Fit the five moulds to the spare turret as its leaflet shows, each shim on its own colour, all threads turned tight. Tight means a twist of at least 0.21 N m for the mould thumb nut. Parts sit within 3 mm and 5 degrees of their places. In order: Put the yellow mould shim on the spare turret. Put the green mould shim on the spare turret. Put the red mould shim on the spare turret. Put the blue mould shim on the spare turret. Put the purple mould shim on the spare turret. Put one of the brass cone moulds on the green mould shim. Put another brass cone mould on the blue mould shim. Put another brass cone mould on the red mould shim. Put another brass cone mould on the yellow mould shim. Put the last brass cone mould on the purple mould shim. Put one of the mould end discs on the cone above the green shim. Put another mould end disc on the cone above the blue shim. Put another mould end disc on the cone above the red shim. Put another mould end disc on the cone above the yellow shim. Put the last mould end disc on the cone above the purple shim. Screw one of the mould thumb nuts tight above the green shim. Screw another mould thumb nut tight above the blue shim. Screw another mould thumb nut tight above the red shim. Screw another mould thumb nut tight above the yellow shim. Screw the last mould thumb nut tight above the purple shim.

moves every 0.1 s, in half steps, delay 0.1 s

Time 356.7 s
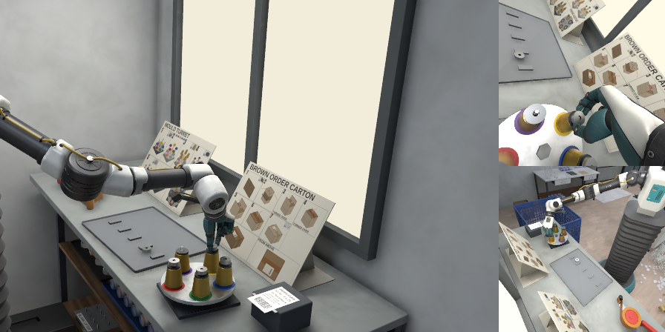C518 R486670594500600500518500598022t515529624i523566625m506565624r490540565l479539559e411603541

Rt503523492i498489497r500500497l501500498
R494496500500506500500t503526490i498486496m500487495r500500497l501501498
R494496500500526500500t503529489i498485496m499486495r500500497l500500498
R496496499500546500500t504532487i498484495m499485494r500500497l500500498
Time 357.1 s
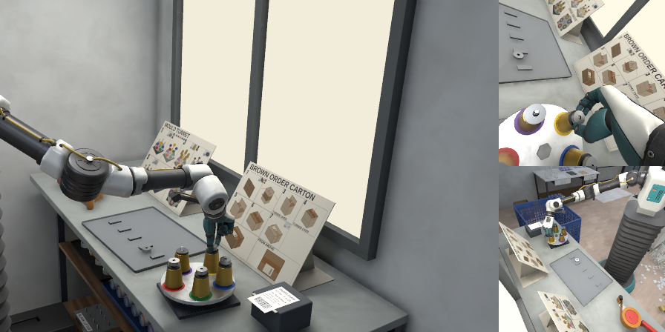C518 R486670594500600500521500598021t515529624i523565625m506564624r490540561l479540555e411603540

R496496499500558500500t505534485i498484494m499484493l500500498
R497496500500560500500t508534485r500501498l500501498
R497496500500560500500
R497496500500562500500
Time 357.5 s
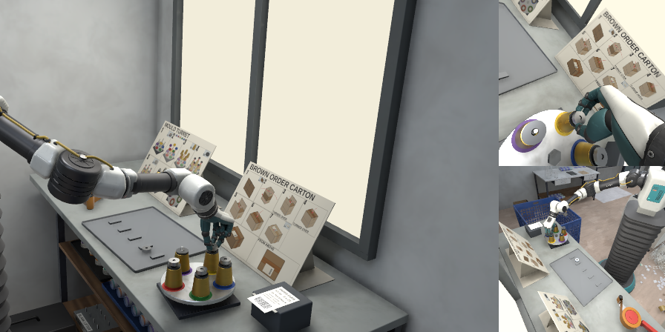C518 R485670594499600500559501581019t509530623i524564624m506565625r491541558l479540552e409601528

R497496500500562500500t512533485r499501499l500501499
R497496500500566497500
R499496499500574497500t515533485m500482492r500501499l500501499
R499496499500582500500
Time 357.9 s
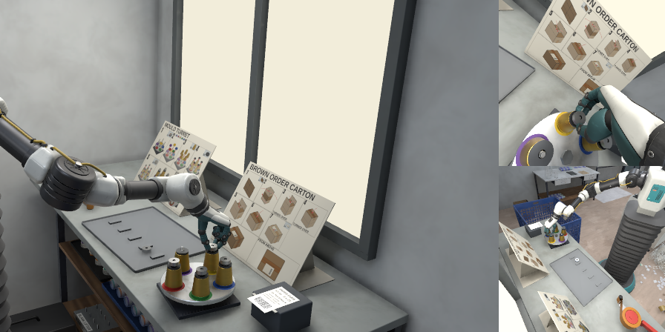C518 R485670594500600500584500554019t508531623i524563624m506566625r490541557l478541551e407604527

R499496499500592500500t517533486i497485495r500502499
R499496499500606500500
R497496500499602499500t519533485m497481491
R496496502497566500500t521533485
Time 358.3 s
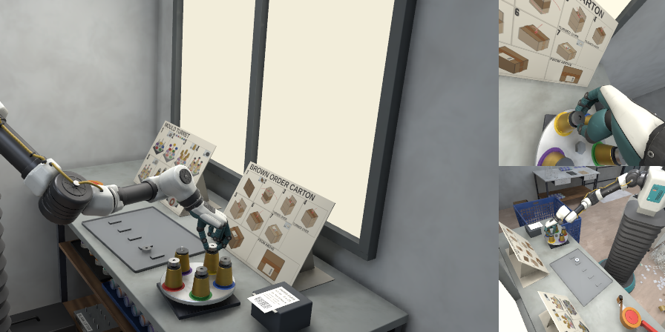C518 R486671593500600500599500486015t507533623i525564625m507561623r490543556l478542551e400620541

R496494507500524500500t521532485i496483493m498488494
Rt511529488i497485495m500490496
Rt511531487i497481494m500491497
R499494510500502500500
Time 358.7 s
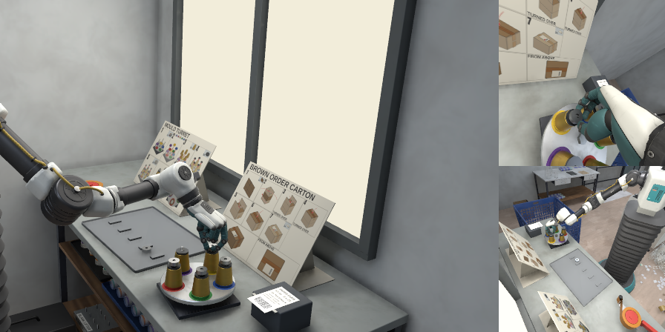C518 R485670592500600499597500475005t506541620i525566625m506555622r490543556l478542551e400622545

R501494511501536501500t512522490i496481494m500492497
R499500510503580500500t511514495i496483495m500493497
R498500511501598499500t511508498i497487496m500495499
R496500513500592500500t511503501i497491498m500497500
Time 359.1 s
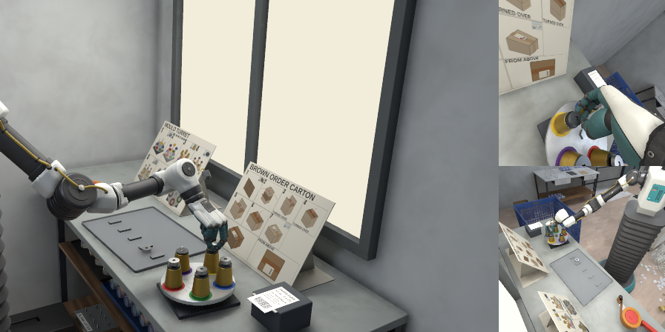C518 R486670592500600499578499437000t505547619i524561625m506557623r490543556l478542551e399623561

R495500514501580501500t510499503i499494499m500498500
R495500514503554500500t510495504i499496500m500498500
R497500516501526499500t510493504
R498500514t510490504i499498499m500497499r500499501l500500501
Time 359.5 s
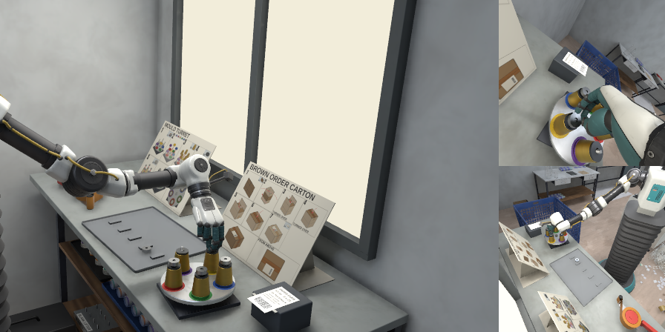C518 R485670592500600499547499412000t506550619i524560626m506560625r490543556l478542551e401617577

Rt510489505m500497499r500499503l501499502
Rt509488505i500498499r500499504l501499503
Rt506488505i500499500m500498500r500499502l501499503
Rt505482506i500503500m500503500r500498503l501499503
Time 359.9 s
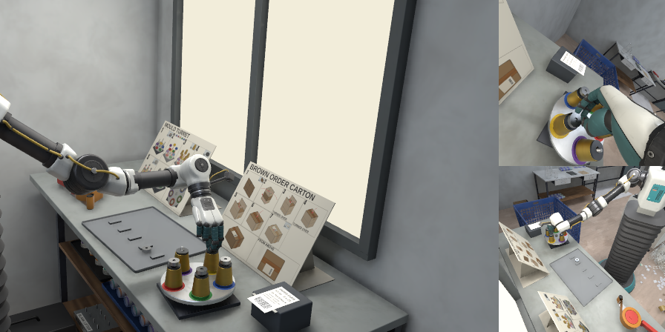C518 R485670592500600498547498412000t506550618i524560626m506560626r490542559l479541554e401617578

Rt504475506i500510500m500510500r500499505l500499504
Rt504472506i500512500m500513500l500499504
Rt506470505r500501503l500499504
Rt509467506r500500502l500500502
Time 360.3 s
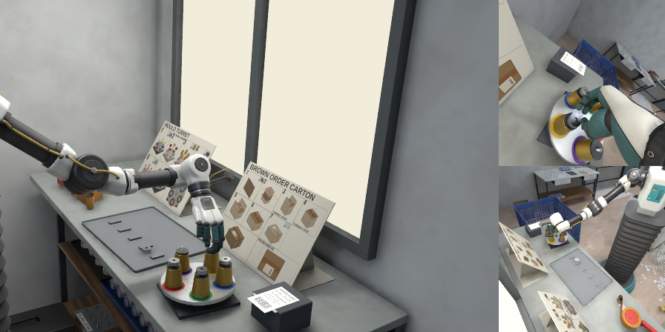C518 R485669592500600498547498412014t504543618i524572626m506572626r490541564l479539559e401617578

Rt511464506
Rt513481502
Rt504501501
Rt500509500
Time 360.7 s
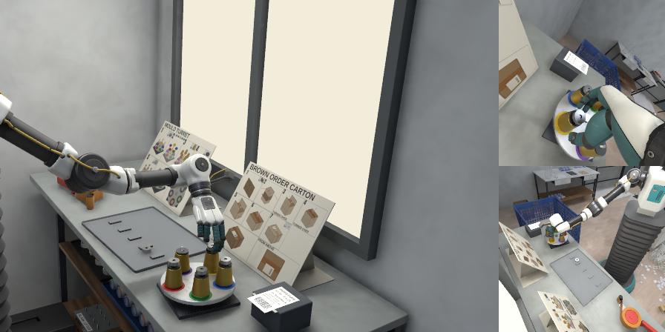C518 R486670595500600499548499412048t518510625i524573626m506574626r490541565l479539559e401617579

Rt497510500
hold
hold
R497494500
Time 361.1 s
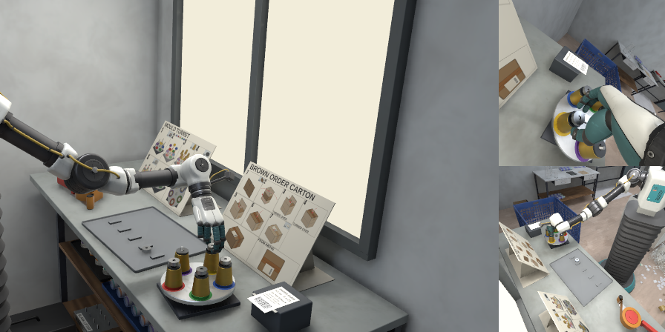C518 R486670594500600500547500412039t515520625i524573626m506574626r490541565l479539559e401617579

R493488505500494500500
R481476515501484501500
R461466532501470501500
R436466553500454500500
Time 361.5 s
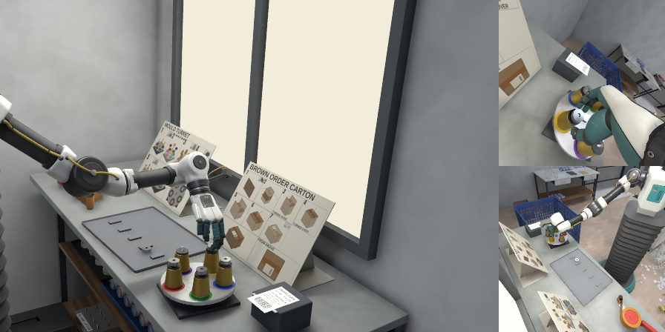C518 R484668596500600500553500415039t515520625i524573626m506574626r490541565l479539559e400618577

R417474571500444500500
R407482580501440501500
R405486584501438501500
R408488584501436501500
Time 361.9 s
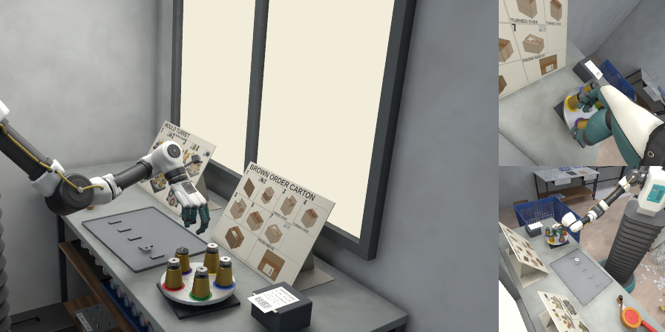C518 R466663613500600500584500445039t515520625i524573626m506574626r490541565l479539559e390630568

R411490584501438501500
R411492584501438501500
R410496583501438501500
R414496578501440501500
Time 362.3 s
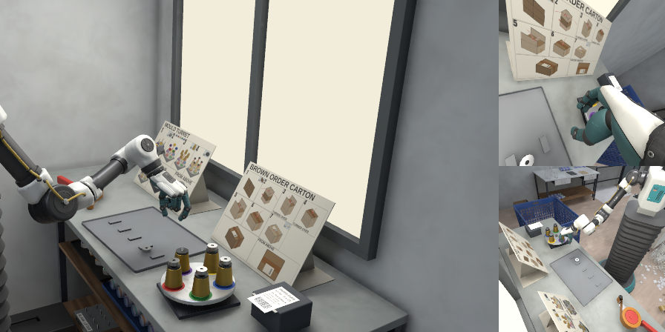C518 R449662629499600500599501485039t515520625i524573626m506574626r490541565l479539559e379638571

R428496565501452501500
R458496538501472501500
hold
hold
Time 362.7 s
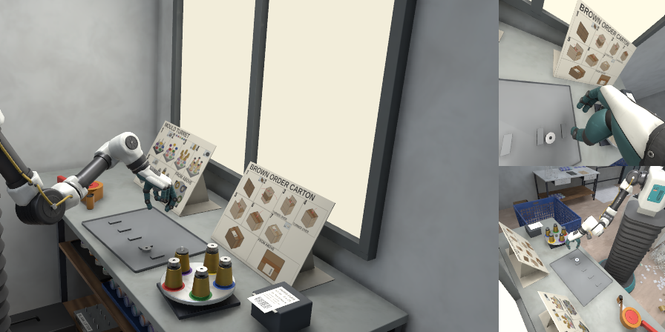C518 R440662638499600500600501507039t515520625i524573626m506574626r490541565l479539559e372640574

hold
hold
hold
B500500497
B500500484
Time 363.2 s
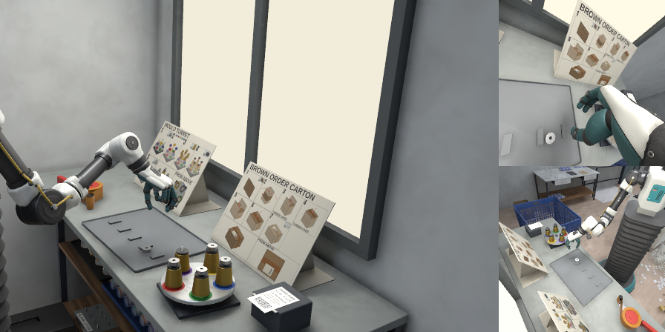C518 R440662638498600500600502507039t515520625i524573626m506574626r490541565l479539559e372640573

B500500466
B500500452
B500500448
B500500456
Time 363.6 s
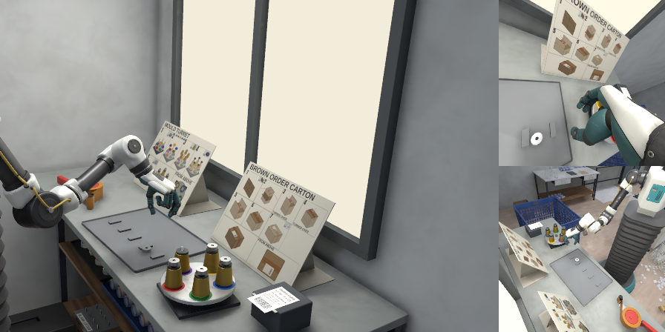C518 R446662622498600500600502496039t515520625i524573626m506574626r490541565l479539559e372640564

B500500474
hold
hold
hold
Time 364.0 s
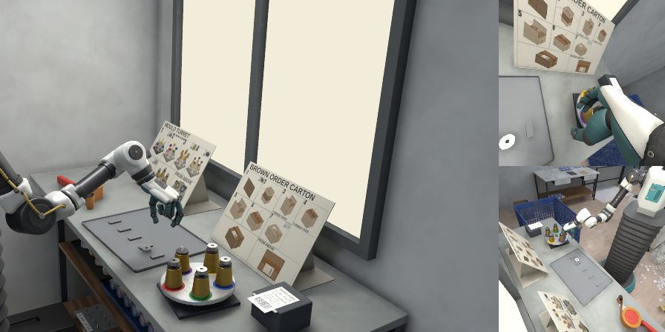C518 R449662612498600501599502490039t515520625i524573626m506574626r490541565l479539559e371640560

hold
hold
hold
R476498527500488500500
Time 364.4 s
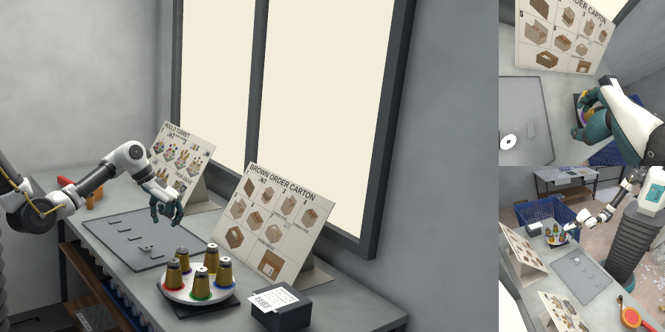C518 R449662613498600501599502490039t515520625i524573626m506574626r490541565l479539559e371640560

R455504556500476500500
R439514577500468497500
R438526578500468497500
R442546574500466497500
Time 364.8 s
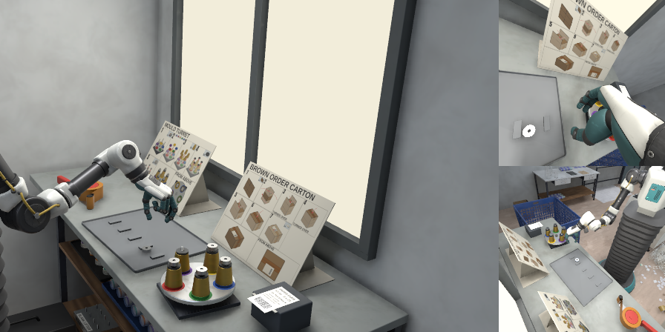C518 R441664623499600500600501506039t515520625i524573626m506574626r490541565l479539559e365642566

R450562565500466500500
R460580547500466500500
R472588534501466499500
R483588519501468499500
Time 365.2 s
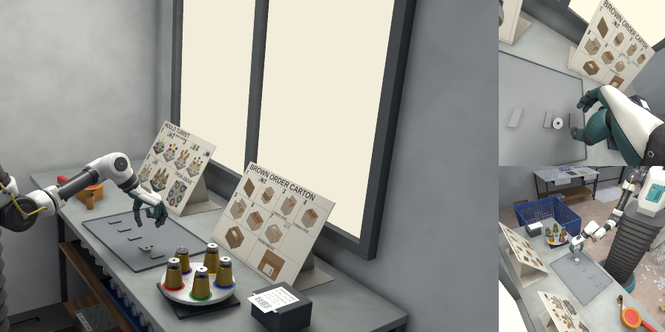C518 R432678635499600499596501528039t515520625i524573626m506574626r490541565l479539559e355644572

R489576509501474499500
R495546503501484499500
R497516500
hold
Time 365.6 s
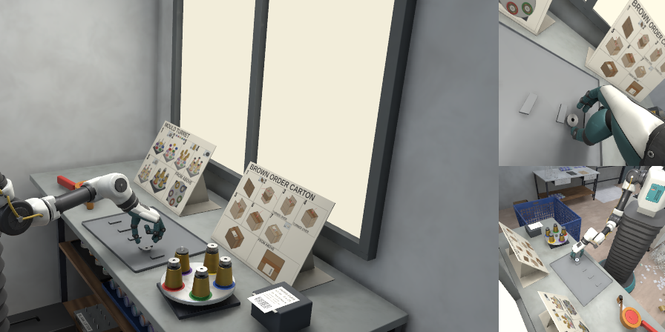C518 R431691637500600500590500543039t515520625i524573626m506574626r490541565l479539559e353645569

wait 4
R500498500
hold
hold
hold
R497510500
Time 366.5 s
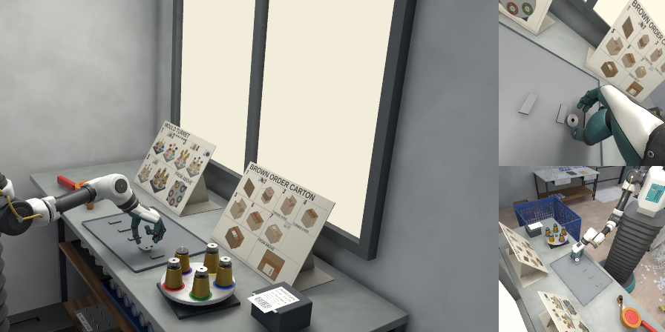C518 R431691637500600500590500543039t515520625i524573626m506574626r490541565l479539559e353645569

R497522500
R496530499
R497528500
R497522500
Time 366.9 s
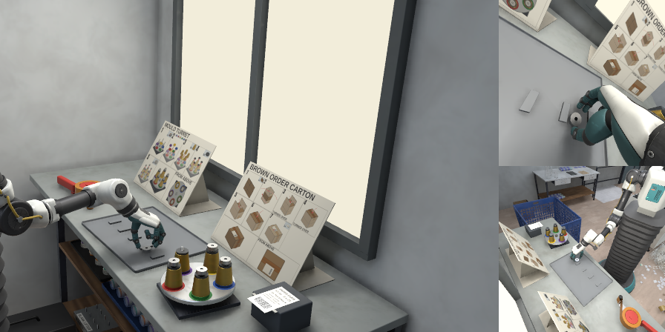C518 R431696637500600500590500543039t515520625i524573626m506574626r490541565l479539559e353645569

R497514500
hold
R497500500
hold
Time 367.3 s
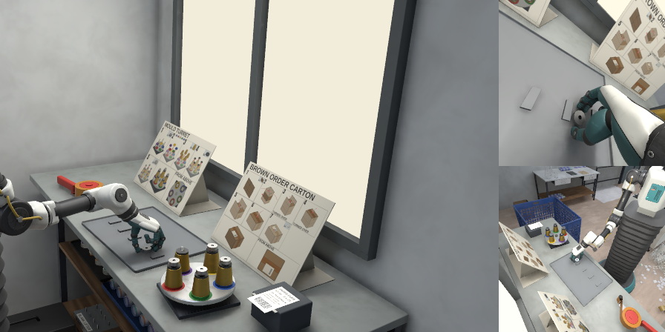C518 R431699637500600500590500543039t515520625i524573626m506574626r490541565l479539559e353645569

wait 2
Rt500505500i500494500m500494500
hold
Rt500505500i500494500m500494500
Rt500505500i500493500m500494500
Rt500505500i500493500m500494500
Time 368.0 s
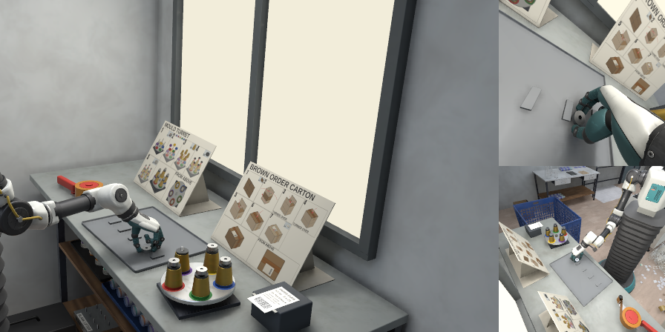C518 R431699637500600500590500543027t515525625i524567626m506567626r490541565l479539559e353645569

Rt500501499i500498499m500494499
Rt500507498i499497498m500498498
Rt501513496i499495498m500497497r500500498l500500498
Rt501518495i499493498m500495497r500500497l501500497
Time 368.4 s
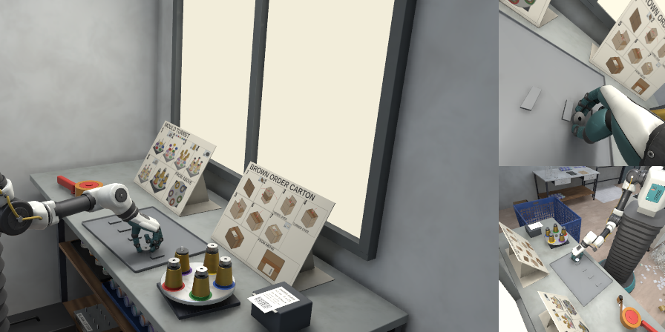C518 R431699637500600500590500543023t515526624i524564625m506564625r490541565l479539559e353645569

Rt502516496m500494498
R497490500i498492498m500493498r500500497l501501497
R497480500500498500500t502514497r500500497
R499468499500494500500l500500498
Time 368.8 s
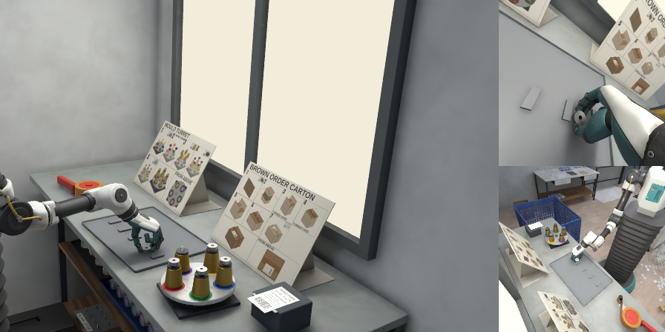C518 R431699637500600500590500543022t515528624i524564625m506565625r490541562l479540556e352645569

R500460500500486500500r500500497l500500498
R503448494500474500500
R508430488500462500500r499501497l500501498
R517414475500452500500
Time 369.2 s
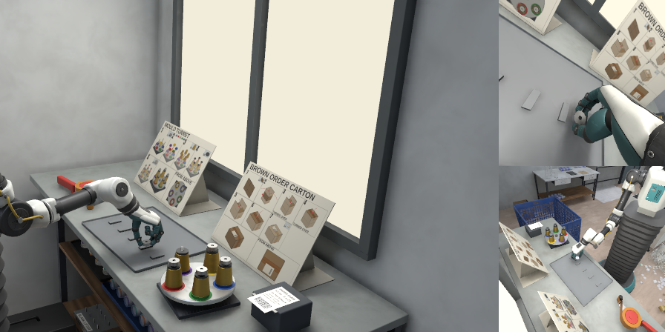C518 R431692637500600500586500551022t515528624i524564625m506564625r491541559l479540553e354645567

R528410463500446500500
R537416450499442501500t501514496r500501499l500501499
R545426438500440503500
R550438429500440503500
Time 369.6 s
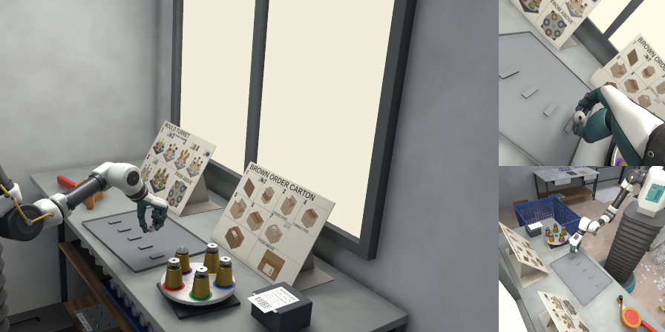C518 R436676630501600500563500577022t515528624i524564625m506564625r490541557l478541552e367643555

R555448423500440500500
R558460420500442500500
R559470416501442501500
R562476416500442503500
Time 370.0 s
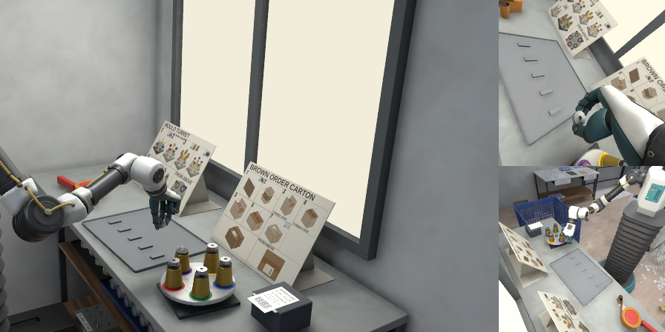C518 R446666616501600499527501596022t515528624i524564625m506564625r490542556l478542551e388629534

R565480416501442501500
R564484417500442500500
R559488419500444500500
R544492440500456500500
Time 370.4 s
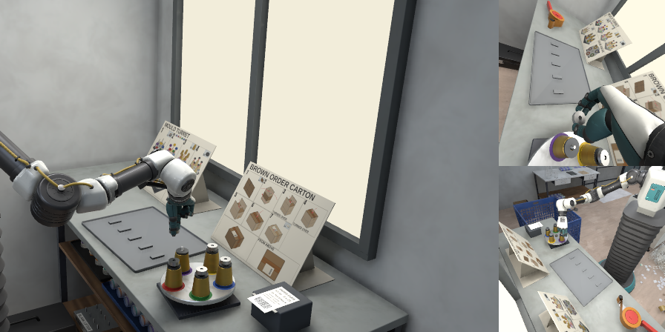C518 R460663597500600499483501599022t515528624i524564625m506564625r490542556l478542551e402612531

R520494469
R502496491500492500500
hold
hold
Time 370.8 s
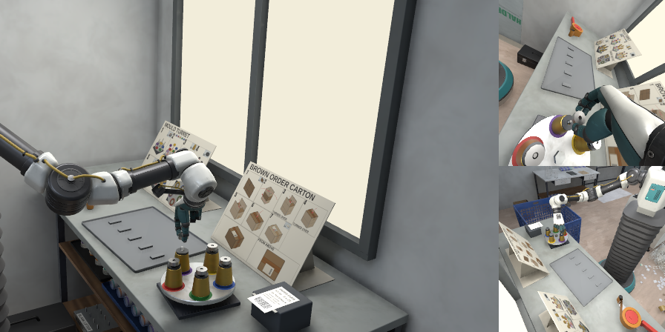C518 R465662591500600500469500595022t515528624i524564625m506564625r490542556l478542551e404610534

R494510497
R493524496
R494526497
R496516499
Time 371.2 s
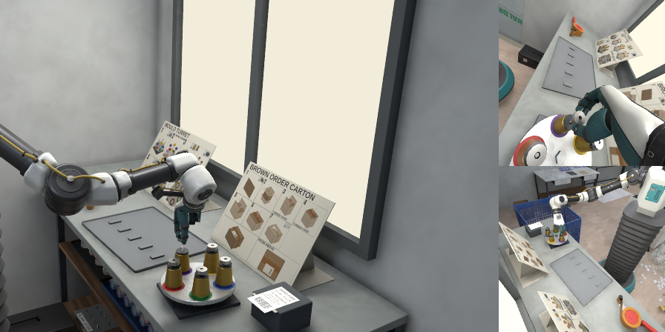C518 R464666590500600500469500595022t515528624i524564625m506564625r490542556l478542551e403612535

R497510500
R496510499
R497508500
R497506500500506500500t500514496i499492498r500501499
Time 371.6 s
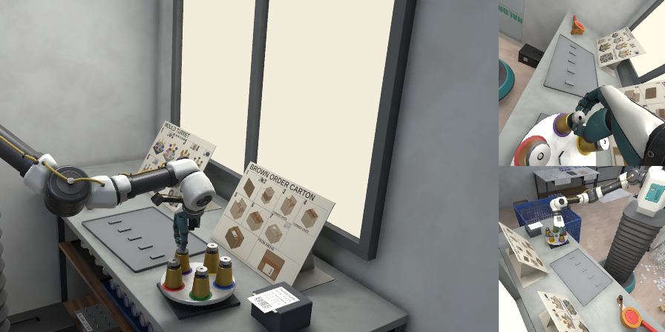C518 R464669590500600500469500595022t515528624i524564625m506564625r490542556l478542551e403612536

R499502499499534499500
R497500497499566499500
R497498497499584499500
R496498499501584499500
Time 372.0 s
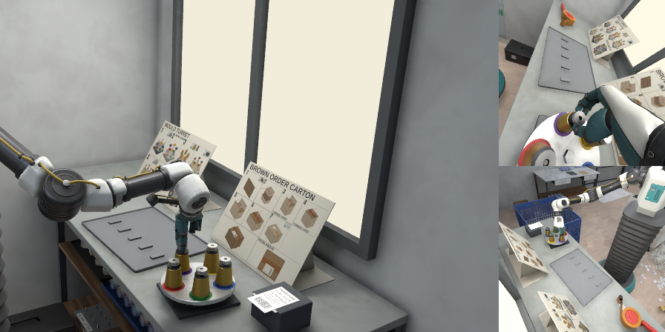C518 R465670590500600499489501599022t514528624i524564625m506564625r490543556l478542551e401613528

R497498500501580499500
R497498500501570499500
R497498500500544500500t504514496
hold
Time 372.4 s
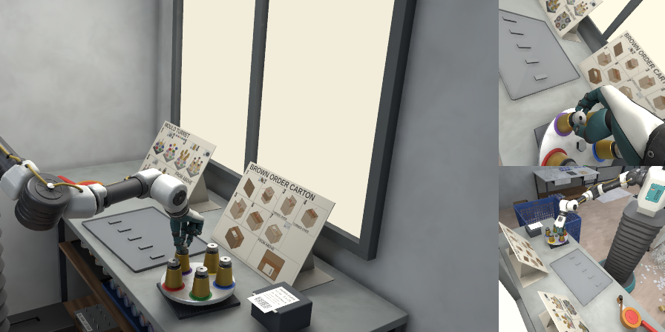C518 R464670590500600500545500589021t513528624i524564625m506565625r490543556l478542551e395612515

R497498500500504500500
hold
hold
R502498510t503513497i498493498
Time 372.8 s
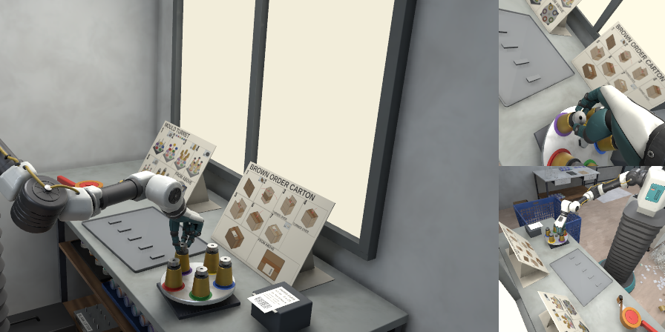C518 R464670590500600500548500588021t514528624i524564625m506565625r490543556l478542551e395612515

R505498518t502506499i499497499m500497499
R499496528t500501500i500501500m500501500
R491498534t500500499i501505501m500505501
R491498540t501501499i501507501m500507501
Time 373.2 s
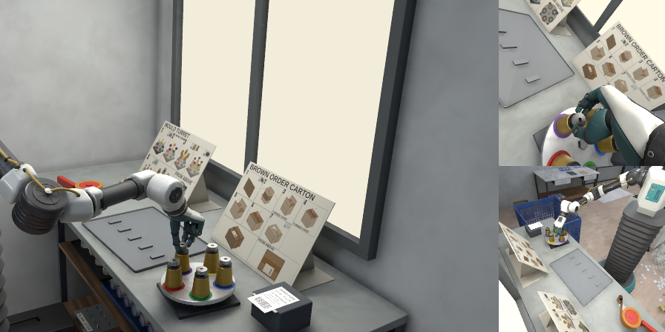C518 R465670592500600499548501587028t512521625i524563625m506564625r490543556l478542551e394616519

R499498540t503503499i500507500m500507500r500499502l500499501
R514496532t503506499m500504500r500498506l501498505
R527496521t501509499r500500505l500499503
R536496505t498510499r500499503l500499502
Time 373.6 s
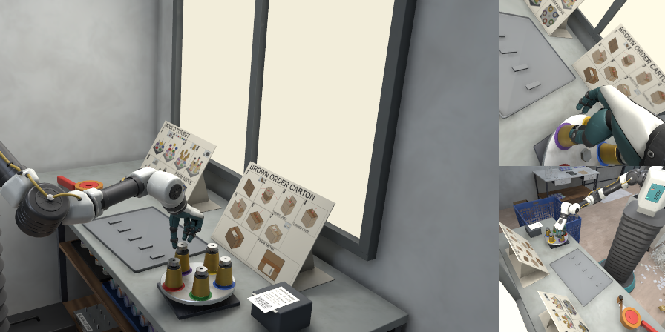C518 R464670598499600500548501587041t517515625i524570625m506571625r490541558l478541553e394620524

R535496491t494510499r500500502l501498503
R530496476r500500502
R517498467t489499500r500500502
R498500463t490493501r500500502l500500501
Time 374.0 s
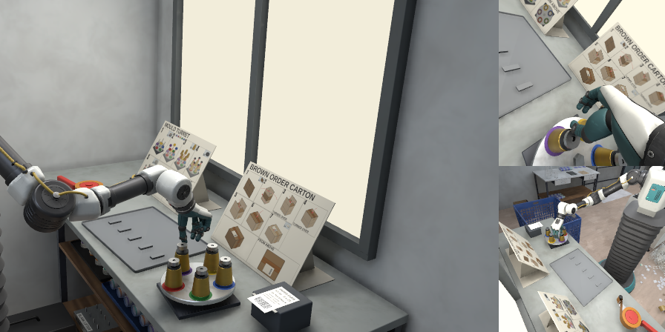C518 R470670599499600500549500587025t521531623i524571625m506571626r490541562l479538557e396619529

R480500468t492489502r500500502l500500501
R468498482t497486502
R463498496t501486502r500499502l500501501
R464496513t505489502
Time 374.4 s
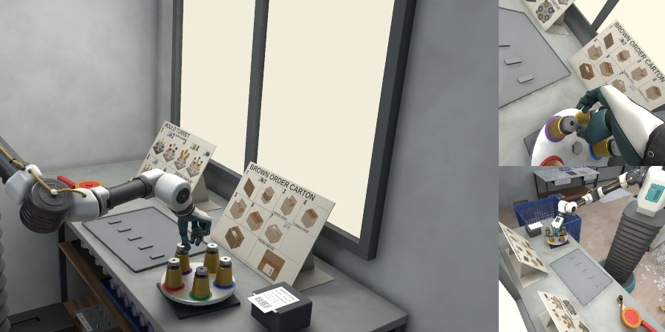C518 R468670592500600499548501588033t506524623i524571625m506571626r490541565l479538559e395616520

R470496524t508494502
R485496532t509500501
R499496534t506504500
R516496527t504506500
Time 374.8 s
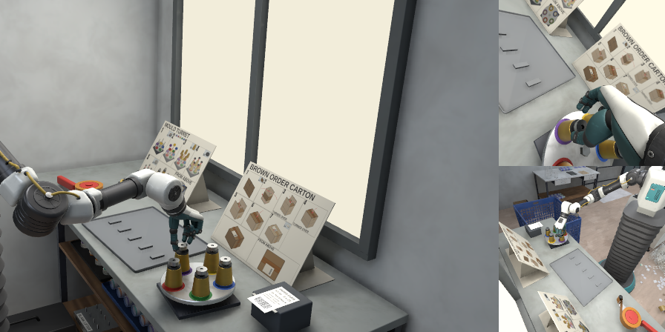C518 R464670596500600500548500588043t513513625i524571625m506571626r490540566l479539559e394618521

R525498517t501507499
R533498503t499509499
R533496490t495510499
R528496474t492508499
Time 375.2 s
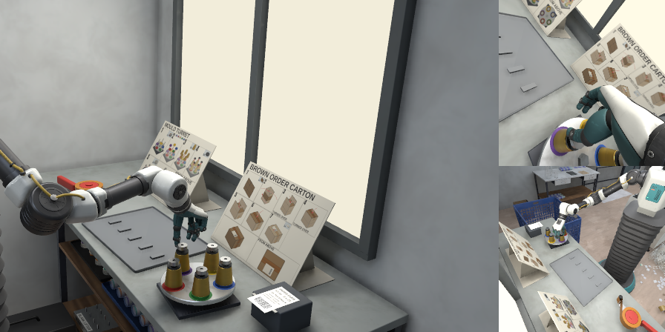C518 R468670600499600500549500587037t526519624i524571625m506571626r490540566l479539559e395620529

R518498465
R501502460t488496500
R483502466t488490502
R468502476t490485503
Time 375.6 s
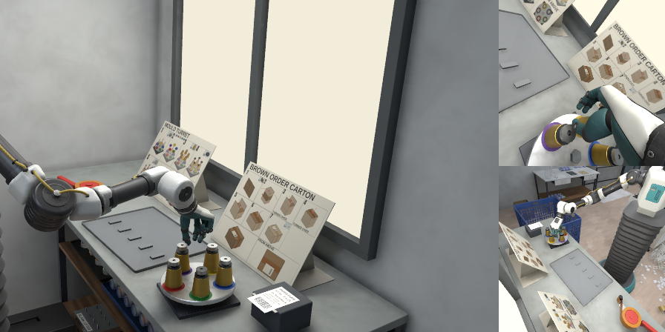C518 R471670595500600500549500587021t515536621i524571625m506571626r490540566l479539559e396617524

R460500491t496482503
R461500508t502483502
R469498523t506489502
R482498532t509496501
